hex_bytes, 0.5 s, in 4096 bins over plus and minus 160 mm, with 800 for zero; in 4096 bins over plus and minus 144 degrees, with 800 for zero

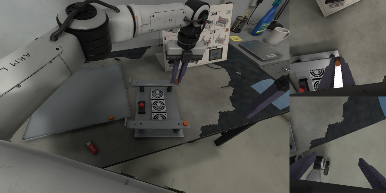R 366 301 162, 0 100 0, 97 0 -25, 128. L 144 384 403, 0 100 -1, 100 0 0, 17. Base. Head 15 52. Camera 469, 0 78 62, 100 0 0

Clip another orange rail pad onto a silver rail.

8008008008008008000007FE802894800800800FFF800800800800800
